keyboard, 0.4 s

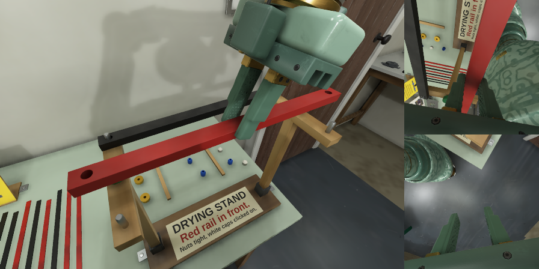R 309 177 149, 1 100 -1, 36 0 93, 40. L 45 143 171, -31 94 -16, 45 0 -89, 21. Base. Head 2 44. Camera 1339, 0 69 72, 100 0 0

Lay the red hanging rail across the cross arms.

L> d17 f16 s13 x21
